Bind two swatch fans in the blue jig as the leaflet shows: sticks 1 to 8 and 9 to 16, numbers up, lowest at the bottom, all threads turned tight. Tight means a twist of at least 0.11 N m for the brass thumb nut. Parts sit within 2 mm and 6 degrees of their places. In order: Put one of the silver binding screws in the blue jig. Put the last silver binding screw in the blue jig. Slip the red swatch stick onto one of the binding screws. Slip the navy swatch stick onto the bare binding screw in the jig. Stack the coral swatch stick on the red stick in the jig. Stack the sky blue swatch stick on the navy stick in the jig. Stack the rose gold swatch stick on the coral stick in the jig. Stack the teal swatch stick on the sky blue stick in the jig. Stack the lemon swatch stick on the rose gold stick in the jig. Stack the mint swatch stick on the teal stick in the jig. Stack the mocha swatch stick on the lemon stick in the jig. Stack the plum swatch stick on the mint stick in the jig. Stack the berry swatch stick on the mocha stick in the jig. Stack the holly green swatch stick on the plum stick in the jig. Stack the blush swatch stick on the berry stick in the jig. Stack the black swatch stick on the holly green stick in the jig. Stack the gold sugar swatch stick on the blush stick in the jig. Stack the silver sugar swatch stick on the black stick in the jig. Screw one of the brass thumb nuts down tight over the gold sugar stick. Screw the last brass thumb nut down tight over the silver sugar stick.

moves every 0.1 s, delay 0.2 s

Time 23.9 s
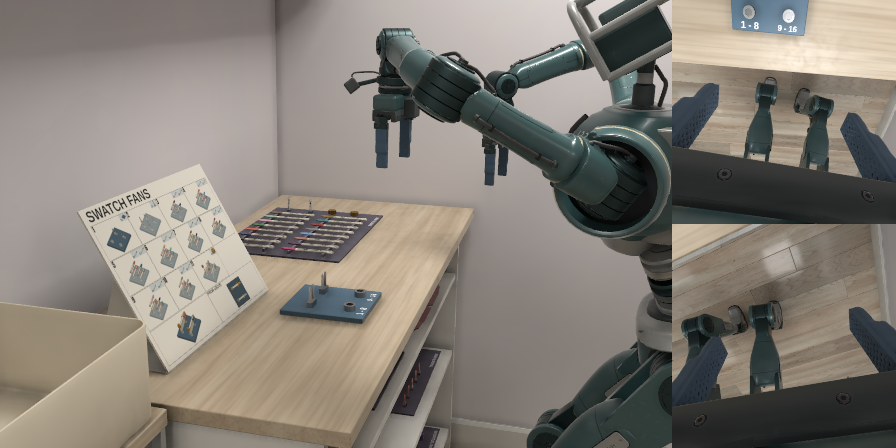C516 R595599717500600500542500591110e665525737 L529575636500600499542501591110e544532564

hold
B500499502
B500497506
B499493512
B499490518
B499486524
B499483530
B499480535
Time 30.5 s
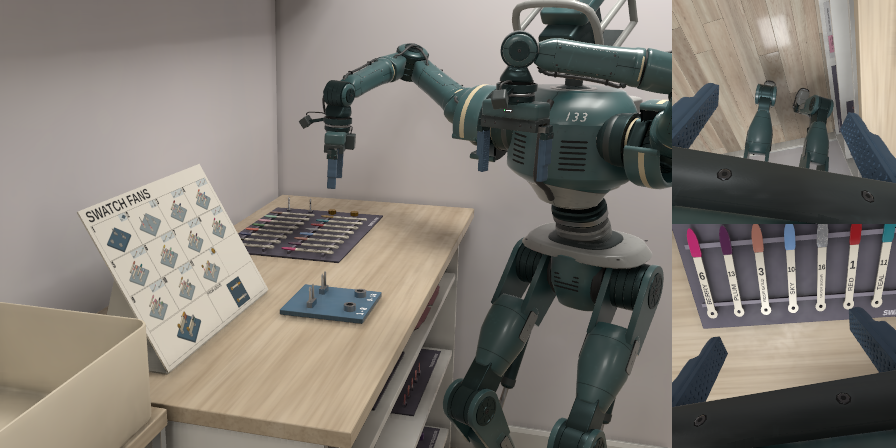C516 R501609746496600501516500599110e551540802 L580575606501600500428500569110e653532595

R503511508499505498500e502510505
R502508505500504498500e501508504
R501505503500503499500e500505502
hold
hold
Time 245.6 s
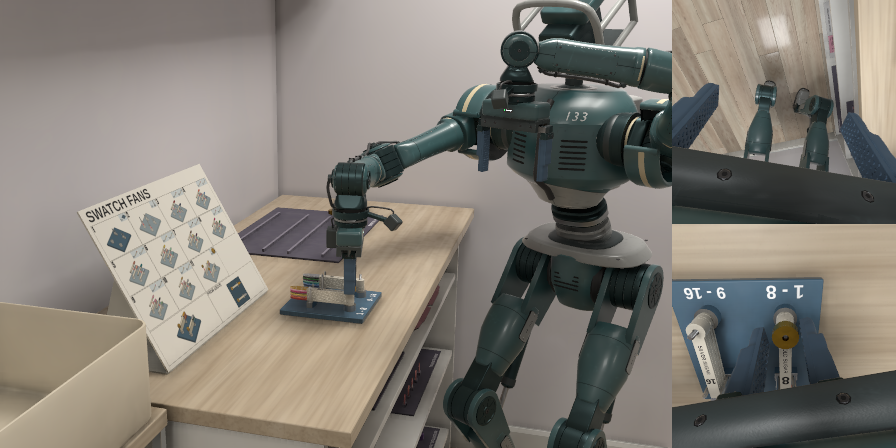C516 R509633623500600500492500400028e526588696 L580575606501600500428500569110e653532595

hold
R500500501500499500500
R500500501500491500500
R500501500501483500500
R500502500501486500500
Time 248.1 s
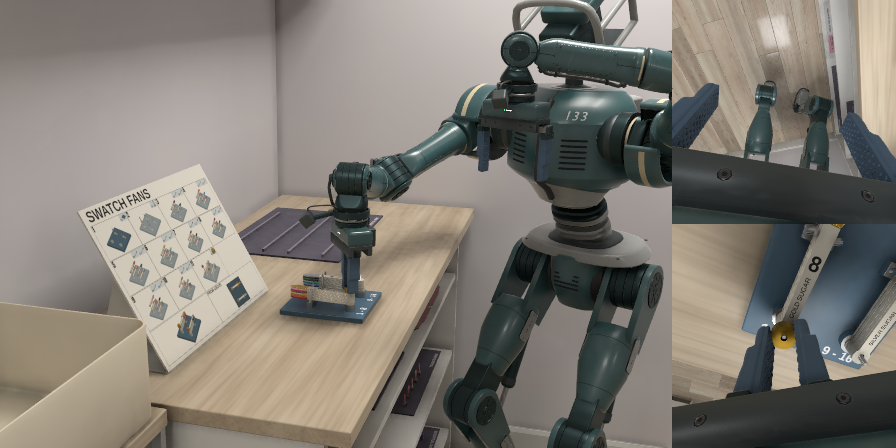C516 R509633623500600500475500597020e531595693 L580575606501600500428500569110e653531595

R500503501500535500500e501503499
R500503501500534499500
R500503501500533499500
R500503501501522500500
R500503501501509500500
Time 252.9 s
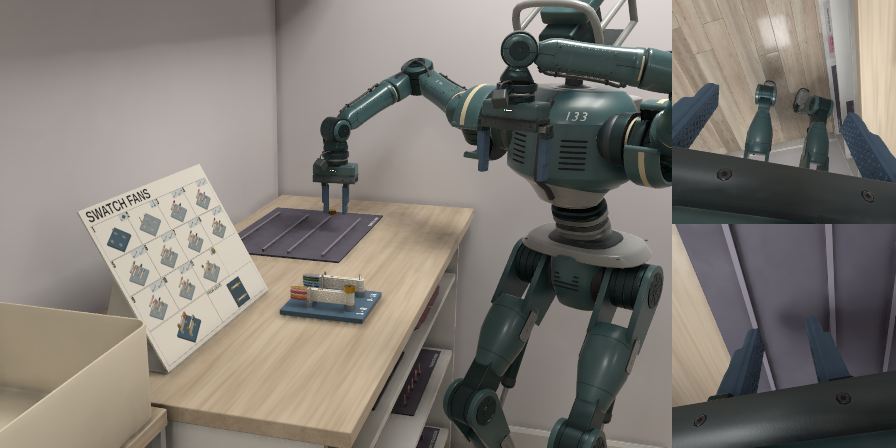C516 R501633770500600499402500521039e557549809 L580575606501600500428500569110e653532595

R497504553501481500500
R497504553500480500500
R497504552501481500500
R497504546501483500500
R498503535501487500500
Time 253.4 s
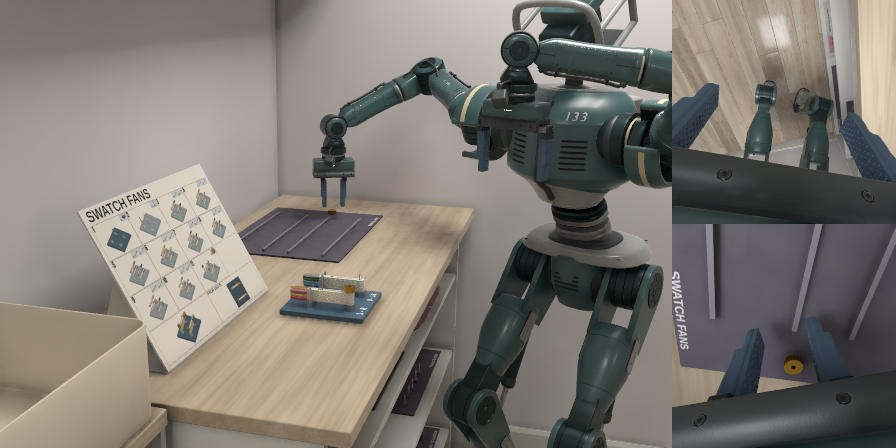C516 R499636798500600499401500486039e566549812 L580575606501600500428500569110e653532595

R499502523500491500500
R500501511
hold
hold
R500506499501500500494
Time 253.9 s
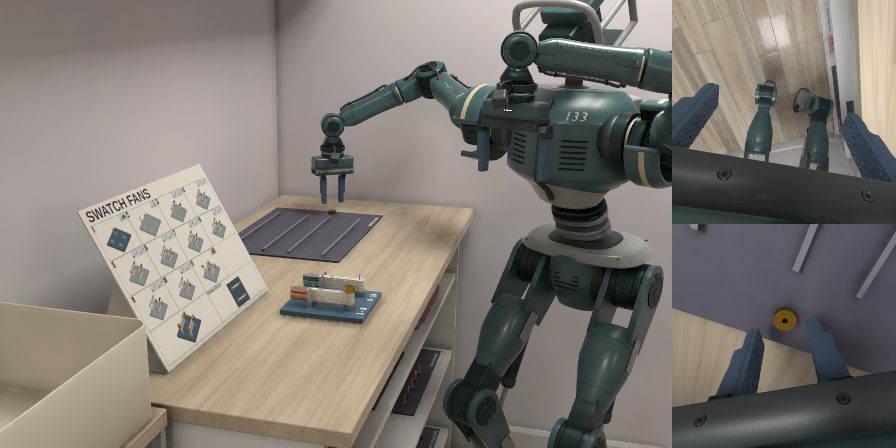C516 R499637812500600499405500470039e567552813 L580575606501600500428500569110e653532595

R499513499500500500493
R500515499500500500500
R499512499
R500510499
R500509500
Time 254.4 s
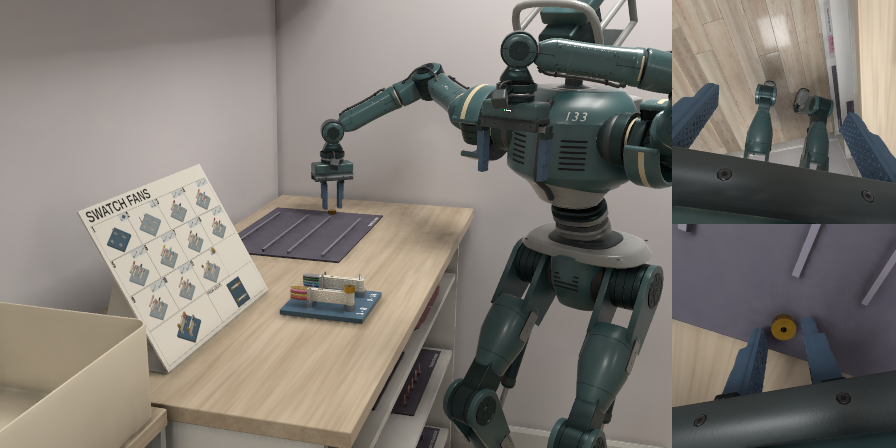C516 R498642811500600500405500470032e566553813 L580575606501600500428500569110e653532595

R500506501
R500502500
hold
R500500500500500500468
hold
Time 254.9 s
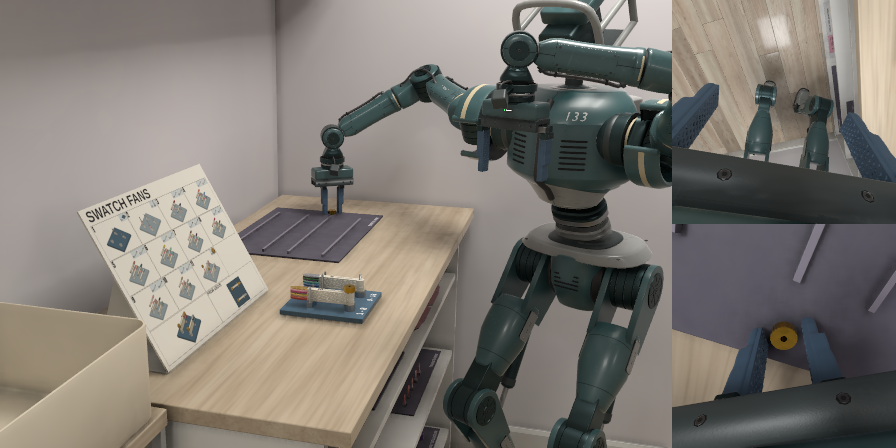C516 R498645811500600500405500470032e564554813 L580575606501600500428500569110e653532595

hold
hold
hold
hold
R500488498
R500476494500498500500
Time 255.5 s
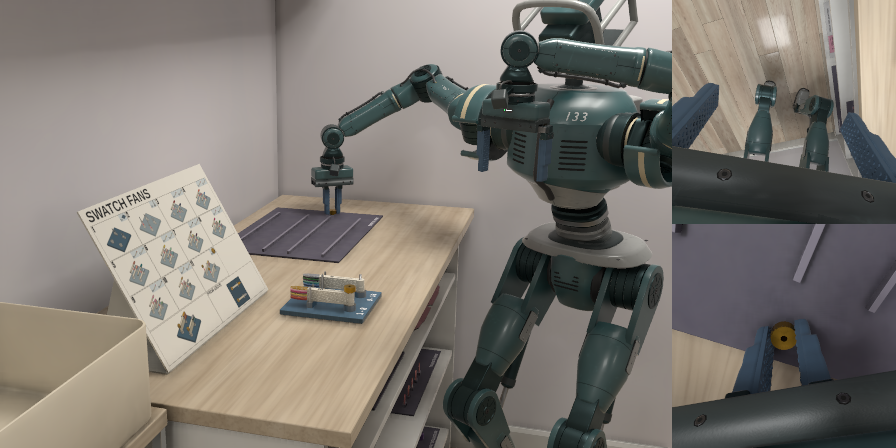C516 R498645811500600500405500470021e564554813 L580575606501600500428500569110e653532595

R503475478500490500500
R504483459500481500500
R505489448500476500500
R505492445499475499500e495501499
R506493444499475499500
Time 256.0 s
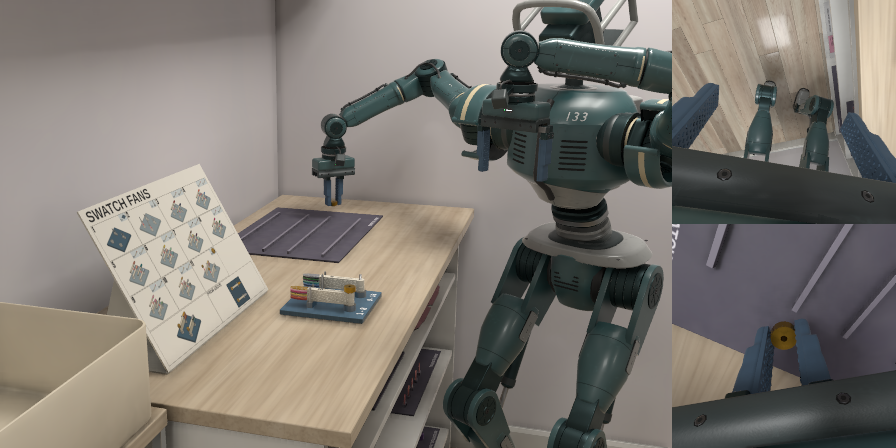C516 R499636800500600501412500453021e567550813 L580575606501600500428501569110e653532595

R505494443499475500500
R505494444499475500500
R505494444499475500500
R506495444500475499500
R506496444500475499500
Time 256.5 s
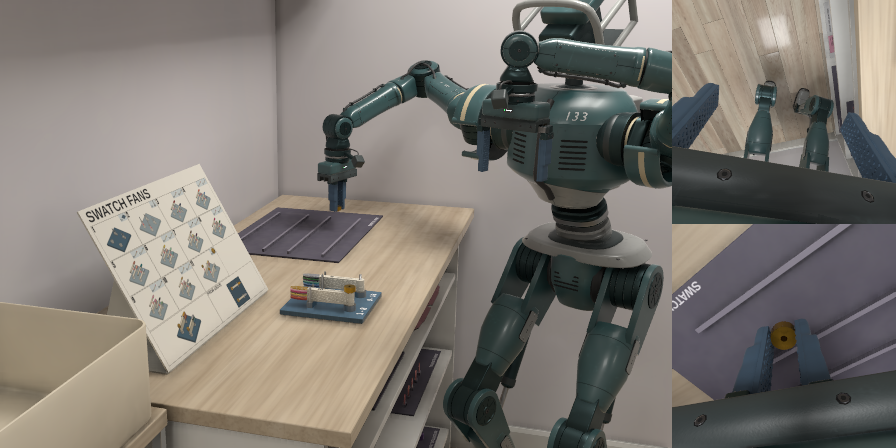C516 R502632771500600500441500419021e562551811 L580575606501600500428501569110e653532595

R506496444499475500500
R505496444499475500500
R506496444500475500500
R506497444500475500500
R506497444499475500500
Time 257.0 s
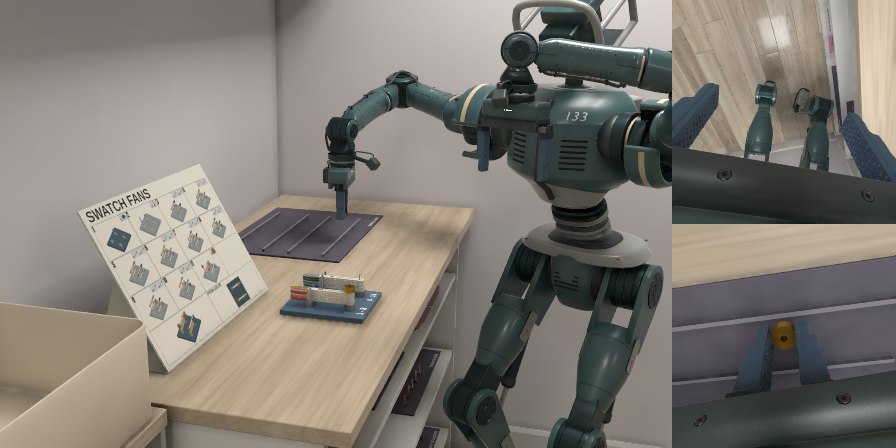C516 R505629741500600500484500401021e546558805 L580575606501600500428501569110e653532595

R505497444499475500500
R505497444500475500500
R506498444500475500500
R506498443500475500500e470524451
R506498444499475500500e475519448
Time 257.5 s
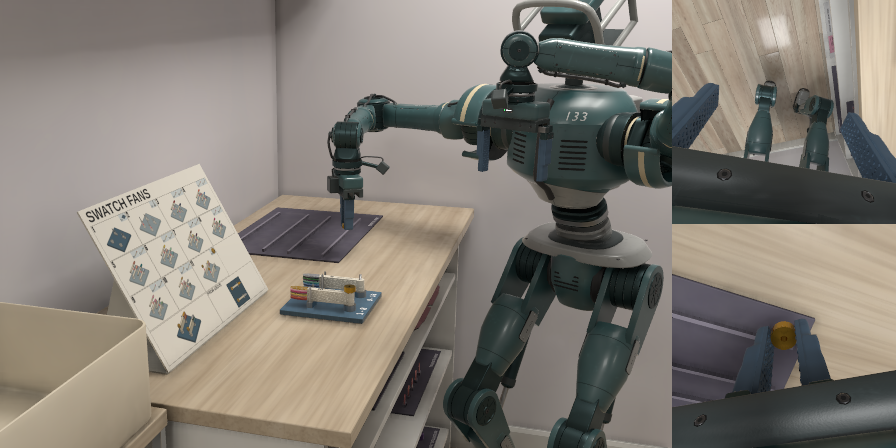C516 R508628712500600500529500404021e526572788 L580575606501600500428501569110e653532595

R505498445499475500500e479514446
R506498444500475500500
R505498444500475500500
R506498444500475500500
R506499445499475500500
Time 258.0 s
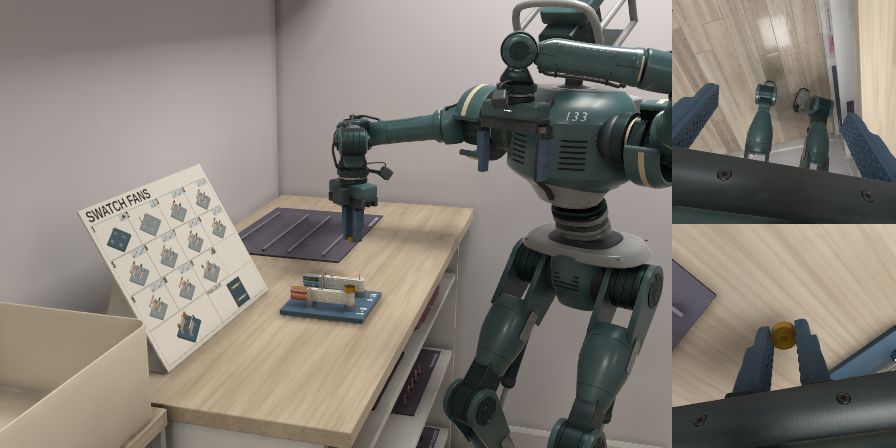C516 R511626683500600501568500427021e513582760 L580575606501600500428501569110e653532595

R505500445499476501500
R505503448499481501500
R505506451499487501500
R504507461499492500500
R502507473499496500500
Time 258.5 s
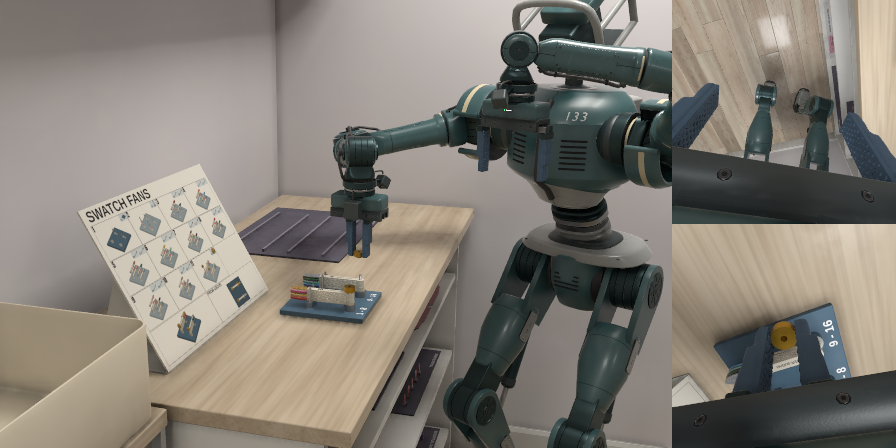C516 R514627655500600500592500460021e512585731 L580575606501600500428501569110e653532595

R500504486
hold
R499500500500500500500
hold
hold
hold
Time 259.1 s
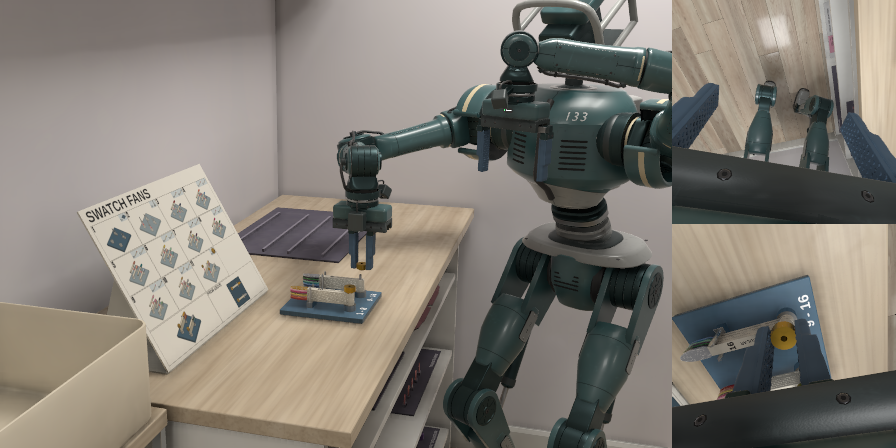C516 R515629645500600500594500465021e514585719 L580575606501600500428501569110e653532595

R500500499
R499500497
R499501495
R499501494
R499502495
R498503496
R499504498
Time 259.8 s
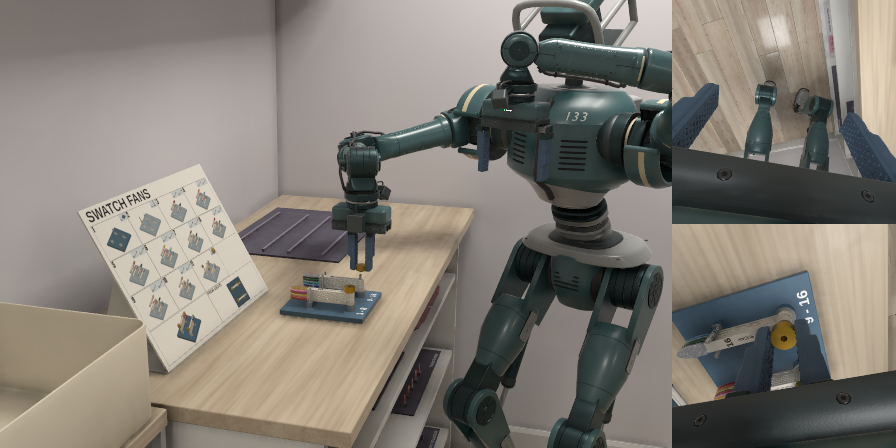C516 R514629643500600500594500465021e515585717 L580575606501600500428500569110e653532595

R500503500
R501503501
R501503501
R500503501
R500504500
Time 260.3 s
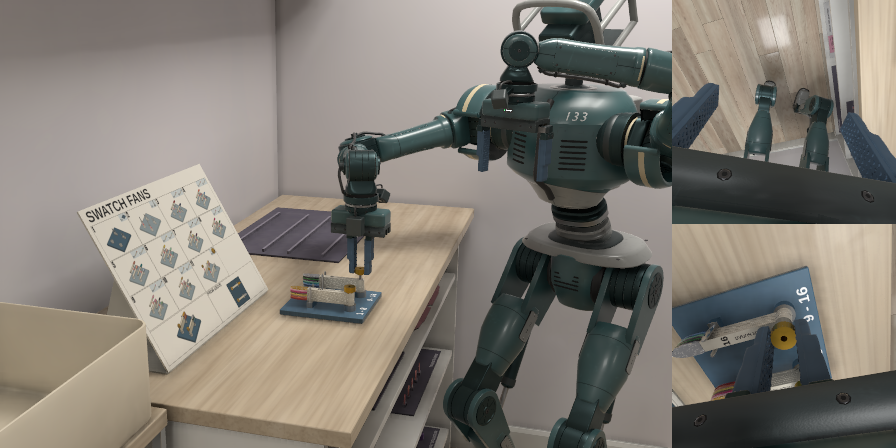C516 R514631642500600500594500465021e515586717 L580575606501600500428500569110e653532595

R500504500
R500504500
R500503500
R500504501
R500500500
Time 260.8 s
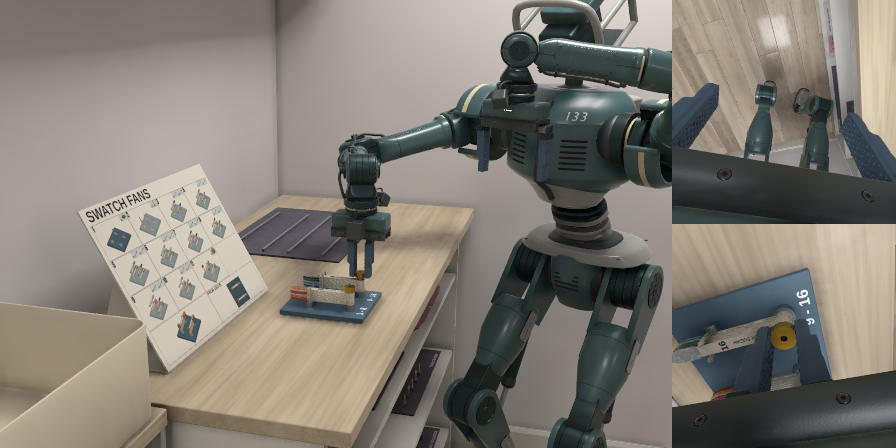C516 R514633642500600500594500465021e515587717 L580575606501600500428500569110e653532595

hold
hold
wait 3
R500500500500522500500
R500500500500544500500
R500501500500554500500
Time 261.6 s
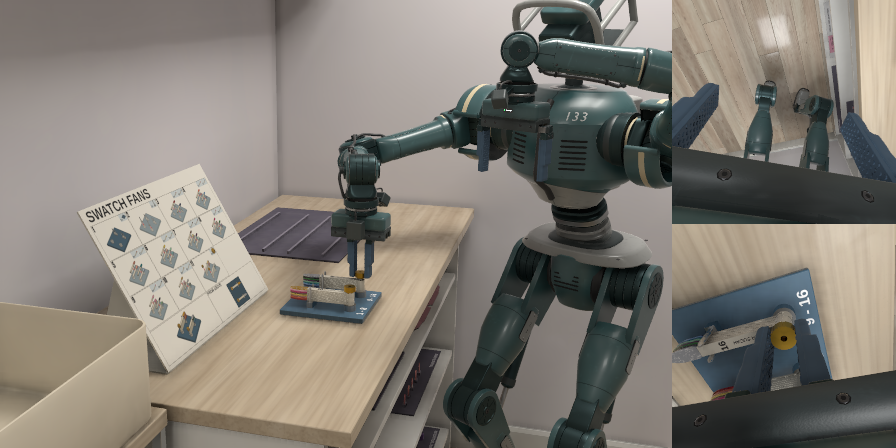C516 R514632642500600500594500465021e515587717 L580575606501600500428500569110e653532595

R500501500500555500500
R500500500500556500500
R500500501501556500500
R499500501500555500500e501503499
R499500501500555500500
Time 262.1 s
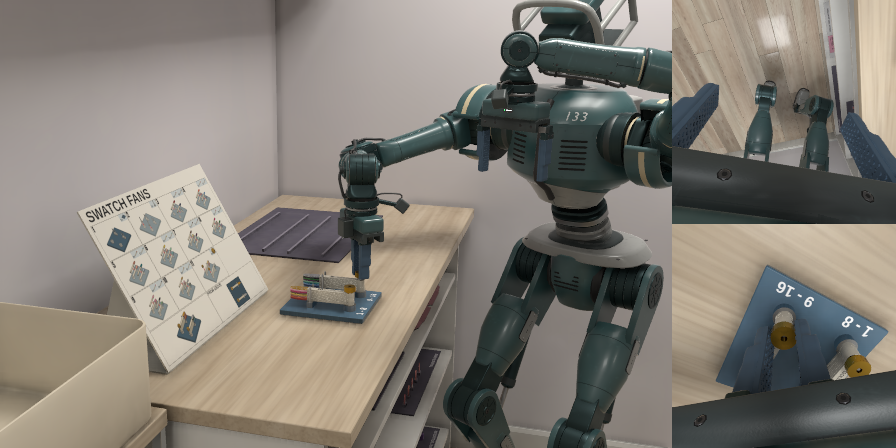C516 R514633642500600500531500405021e516590717 L580575606501600500428500569110e653532595

R499500501500556500500
R501501501501556500500
R501500501501556500500
R501500501501555500500
R501500501500555499500
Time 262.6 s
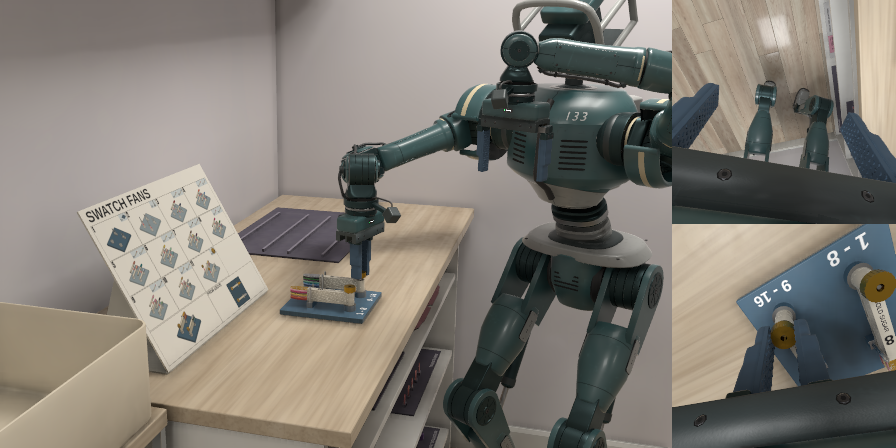C516 R514633642500600499437499423020e517593716 L580575606501600500428500569110e653532595

R501500500500555499500e502505498
R501500500500556500500e500500499
R500500500501556500500e499497500
R500500500500556499500
R500500500500555499500e500500500
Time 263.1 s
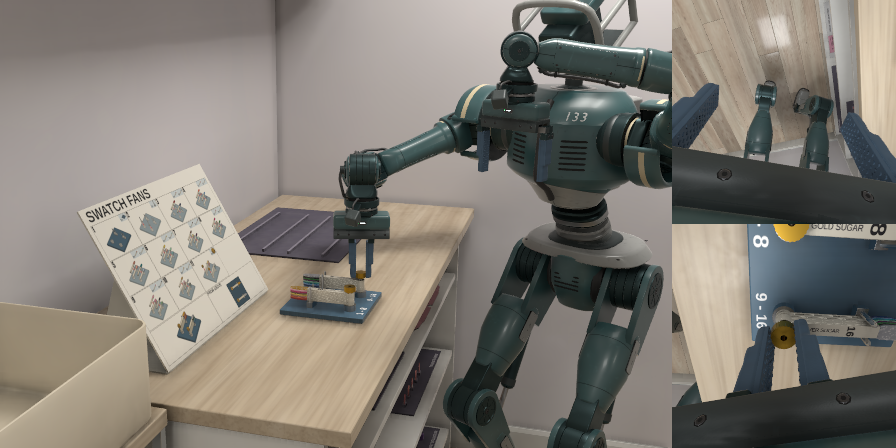C516 R514633642499600500401500511020e518596715 L580575606501600500428500569110e653532595

R500500500500555500500e499497501
R500500500500555500500
R500500500500556500500e501502500
R500500500500556500500e500500500
R500500500500555500500
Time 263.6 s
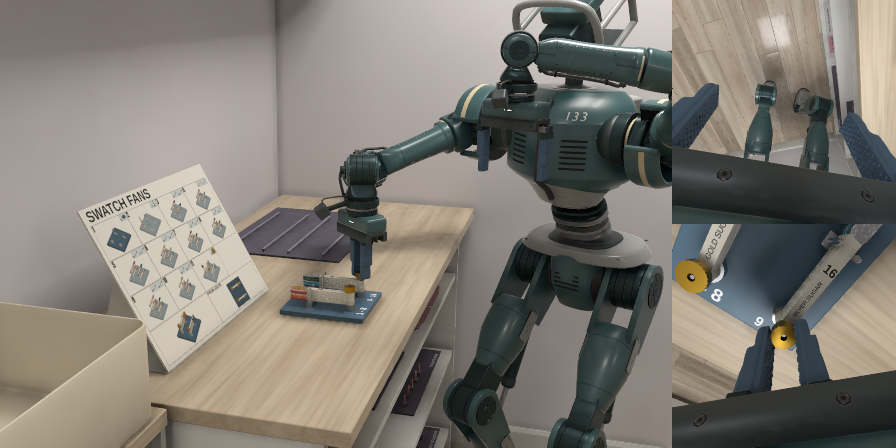C516 R514633642500600500447500585020e519596715 L580575606501600500428500569110e653532595

R500500500500556500500e501502500
R500500500500556500500e499498501
R500500501500555500500
R500500501500555500500e502504498
R500500501501553500500
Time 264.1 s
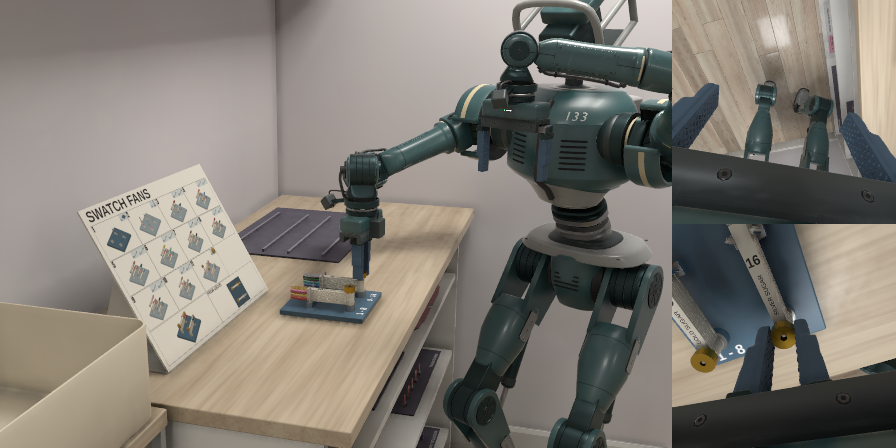C516 R514633642500600500552500585020e519596715 L580575606501600500428500569110e653532595

R500500501501533500500
R500500501501513500500
hold
hold
R500500501500500500510
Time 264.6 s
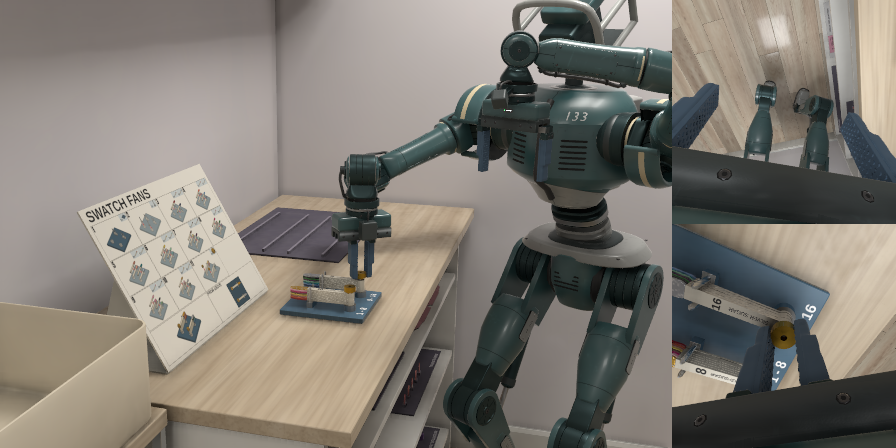C516 R514633642500600500595500532020e520598715 L580575605501600500428500569110e653532595

hold
R500500500
hold
R500500499500495500500
R500500500500476500500
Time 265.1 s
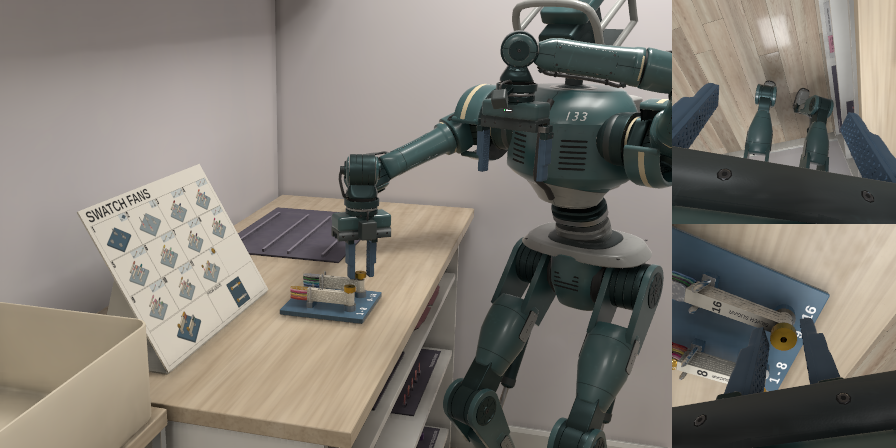C516 R514633642500600500595500531030e520598715 L580575606501600500428500569110e653532595

R500500500501456500500
R500500500501445500500e495489502
R500500500500444500500
R500500501500443500500
R500500501500443500500
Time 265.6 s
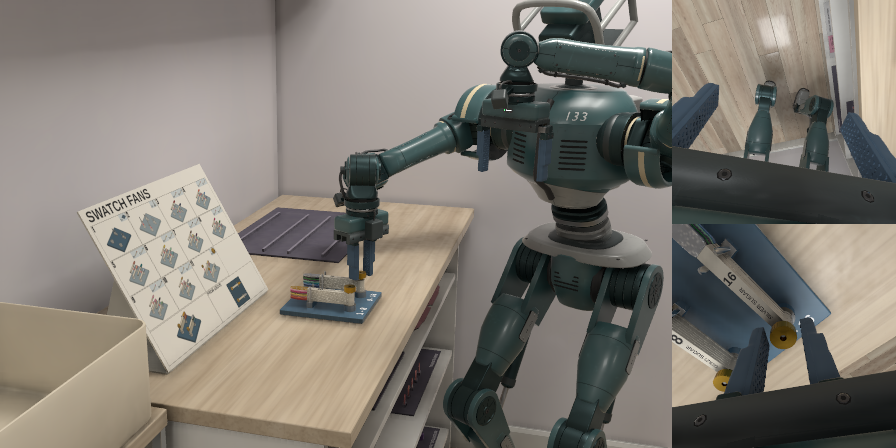C516 R514633642500600500566500575030e519596715 L580575606501600500428500569110e653532595

R500500500500442500500
R500500500500442500500
R500500500501443500500e497491501
R500500500500443500500
R500500500500442500500
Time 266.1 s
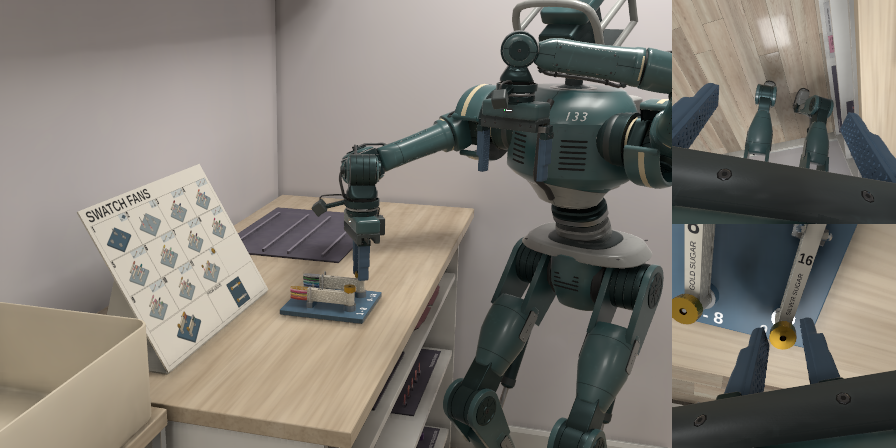C516 R514633642500600500469500595030e517592716 L580575606501600500428500569110e653532595

R500500500500443500500
R500499500500443500500
R500500500501443500500
R500500500501442500500e498492500
R500500500500442500500
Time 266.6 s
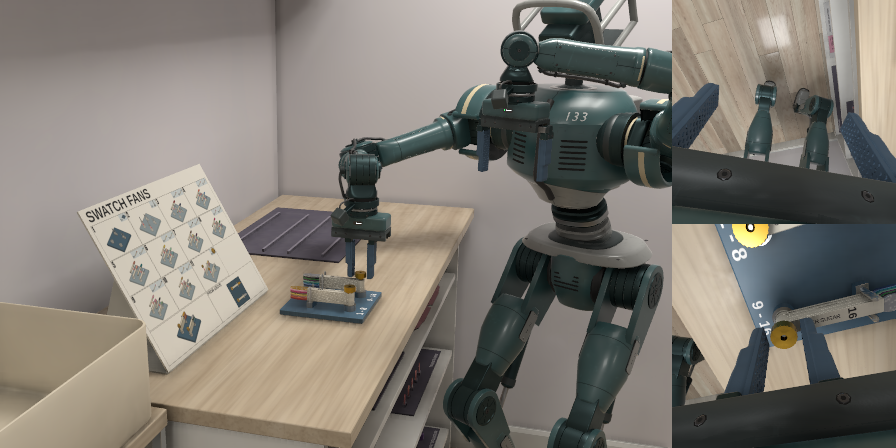C516 R514633642500600499403500523030e516589717 L580575606501600500428500569110e653532595

R500500500500442500500
R500500500500443500500
R500500500500443500500
R500500500500443500500
R500500500500442500500e499494501
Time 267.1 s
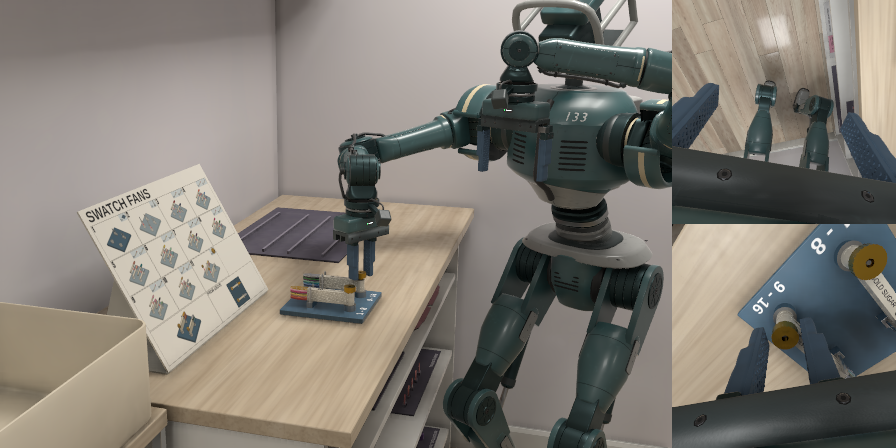C516 R514633642500600500431500428030e515586717 L580575606501600500428500569110e653532595

R500500500500442500500
R499500501500443500500
R500500501500443500500
R500499500500442500500
R500500500500443500500e499495500
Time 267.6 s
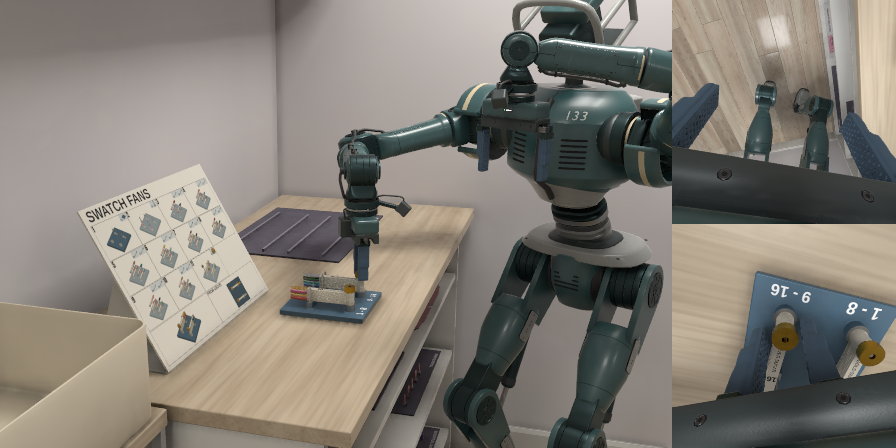C516 R514633642500600500527500404030e515584717 L580575606501600500428500569110e653531595

R500500500500443500500
R500500500500447500500
R500500500500466500500
R500500500500486500500
hold
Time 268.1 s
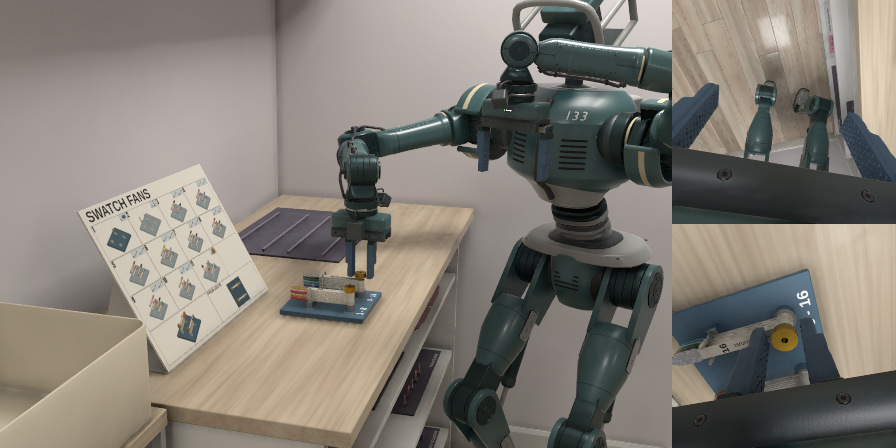C516 R514633642500600500596500472030e514582717 L580575606501600500428500569110e653531595

R500500500500500500489
hold
hold
hold
R500500500500504500500
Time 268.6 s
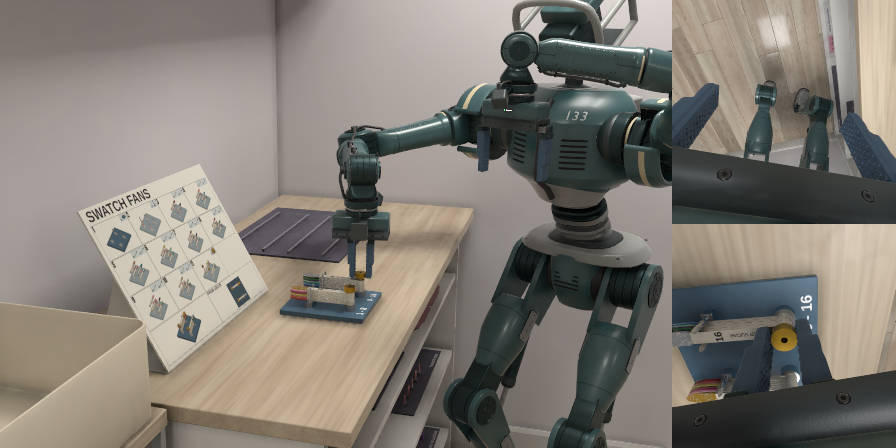C516 R514633642500600500599500484022e514582717 L580575606501600500428500569110e653531595

R500500500500523500496
R500500500500544500500e500501500
R500500500500555500500
R499500500500557500500
R499500500500557500500e500501501
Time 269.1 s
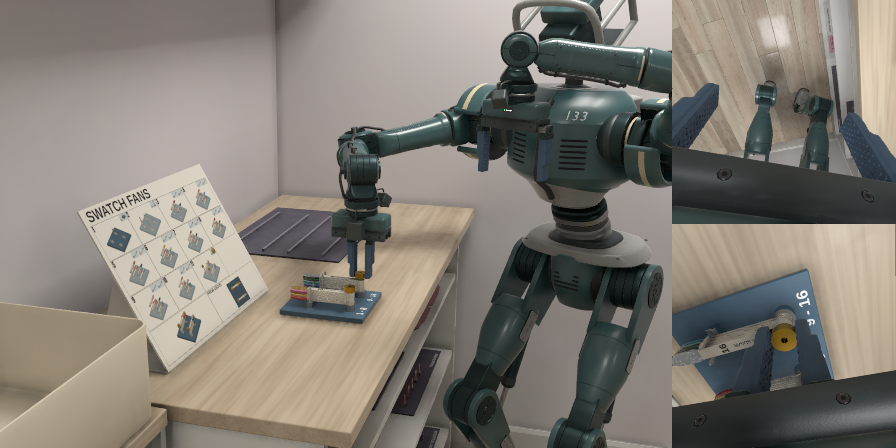C516 R514633642500600500589500454021e514583717 L580575606501600500428500569110e653532595

R499500500500557500500
R499500500500557501500
R500500501501558501500
R500500501501557500500
R500500501500558500500
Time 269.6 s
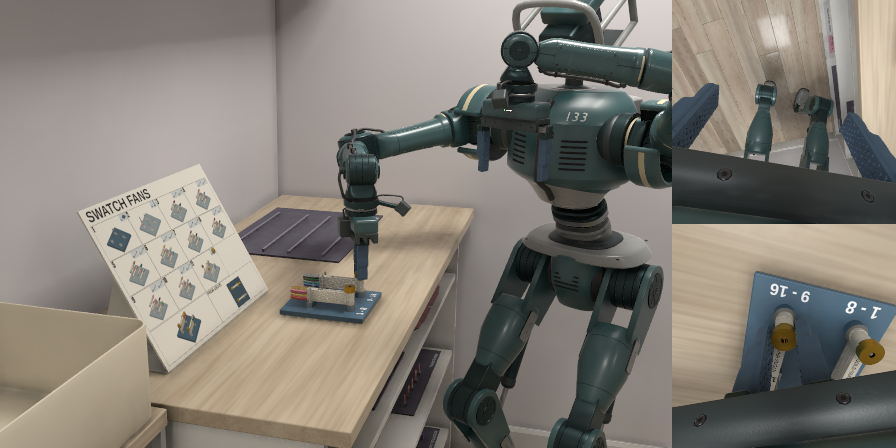C516 R514633642500600500506500400021e515584717 L580575606501600500428500569110e653532595

R500500501500558500500e501504500
R500501500500558500500
R500501500500557499500
R500501500500557499500e501503499
R500500500500557500500
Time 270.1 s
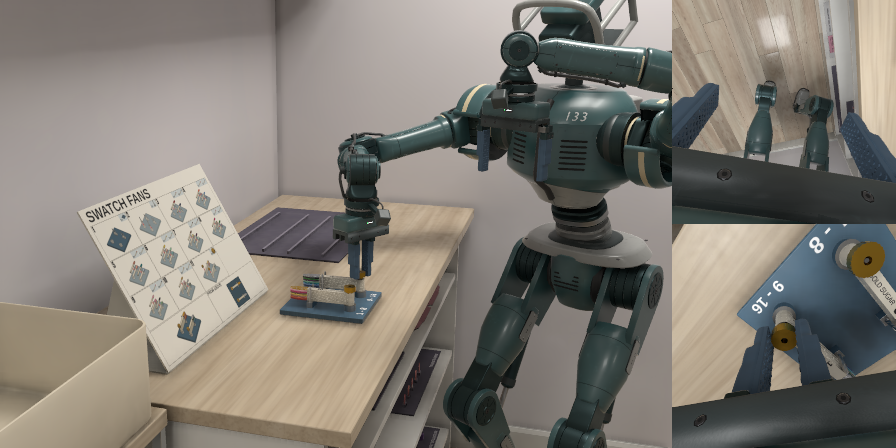C516 R514633642500600500417499444021e515587717 L580575606501600500428500569110e653532595

R500500500500558500500
R501500500500557500500
R500500500500557500500
R500501500500557500500e501504499
R500500500500557500500
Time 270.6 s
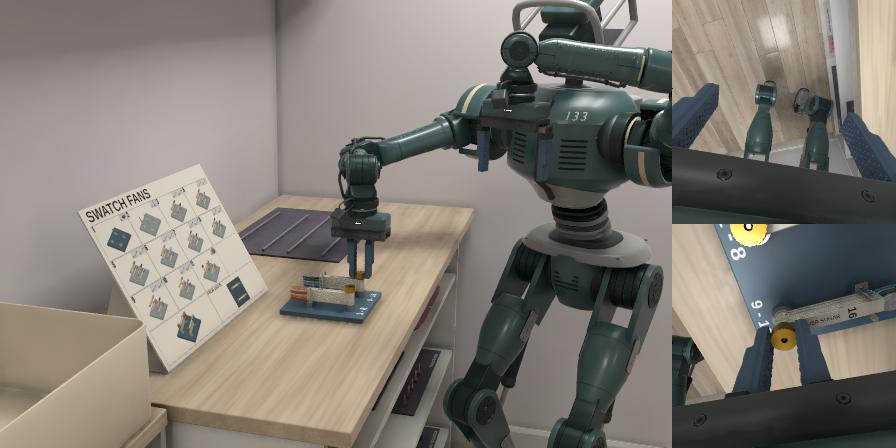C516 R514633642500600500409500542021e516589717 L580575606501600500428500569110e653531595

R500500500500558500500
R500500500500558500500
R500500500500557500500
R500500500500557500500
R500500500500558500500e502504499
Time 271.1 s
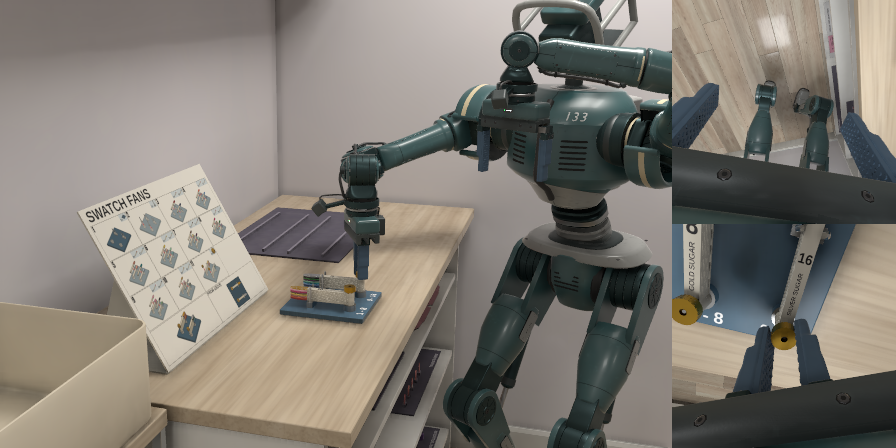C516 R514633642500600500490500600020e517593716 L580575606501600500428500569110e653532595

R500500500500558500500
R500500500500558500500
R500500500500554500500
R500500500500535500500
hold
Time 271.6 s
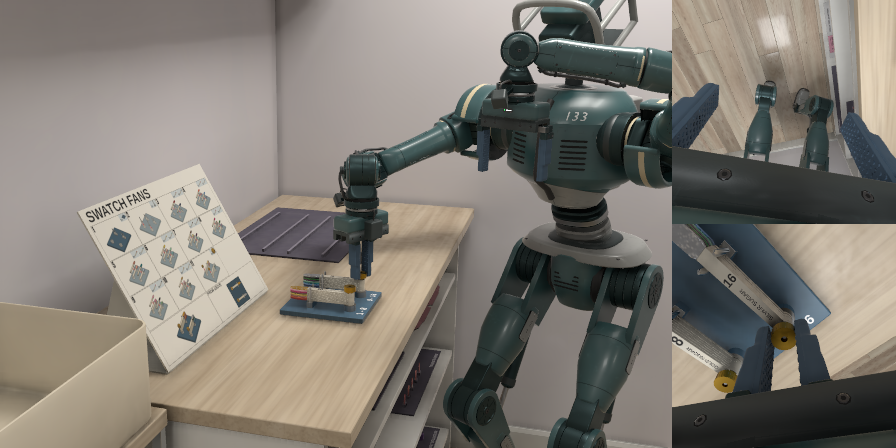C516 R514633642500600500581500559020e519596715 L580575606501600500428500569110e653532595

hold
hold
R500500500500500500509
hold
hold
hold
